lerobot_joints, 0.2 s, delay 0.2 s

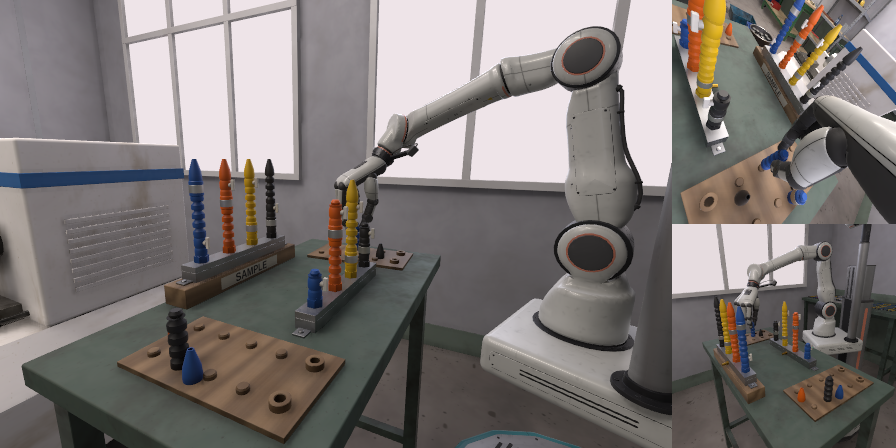R joints -6 3 108 22 61 -90, 563 170 923, 0 0 -100, 50 86 0, 7, tips 21 46 176, 22 84 178, 9 63 90, -14 60 80, -31 59 72. Torso joints 352. Base. Camera -70 804 1108, 73 -65 -20, -66 -75 1
{"j1.pos": -5.6, "j2.pos": 2.9, "j3.pos": 107.8, "j4.pos": 21.6, "j5.pos": 61.0, "j6.pos": -90.1, "grip.pos": 5, "thumb_x.pos": 21.5, "thumb_y.pos": 45.8, "thumb_z.pos": 176.3, "index_x.pos": 22.4, "index_y.pos": 84.5, "index_z.pos": 178.0, "middle_x.pos": 9.3, "middle_y.pos": 63.5, "middle_z.pos": 89.9, "ring_x.pos": -14.3, "ring_y.pos": 59.5, "ring_z.pos": 80.0, "little_x.pos": -31.0, "little_y.pos": 59.1, "little_z.pos": 72.5, "t1.pos": 351.6, "forward.pos": 0.0, "left.pos": 0.0, "turn_left.pos": 0.0}

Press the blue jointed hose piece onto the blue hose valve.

{"j1.pos": -14.6, "j2.pos": 4.5, "j3.pos": 98.0, "j4.pos": 14.5, "j5.pos": 63.3, "j6.pos": -76.0, "grip.pos": 0, "thumb_x.pos": 23.2, "thumb_y.pos": 62.5, "thumb_z.pos": 171.6, "index_x.pos": 25.2, "index_y.pos": 68.4, "index_z.pos": 172.5, "middle_x.pos": 9.2, "middle_y.pos": 63.4, "middle_z.pos": 89.7, "ring_x.pos": -14.7, "ring_y.pos": 59.8, "ring_z.pos": 79.8, "little_x.pos": -30.4, "little_y.pos": 58.9, "little_z.pos": 72.6, "t1.pos": 351.6, "forward.pos": 0.1, "left.pos": 0.0, "turn_left.pos": 0.0}
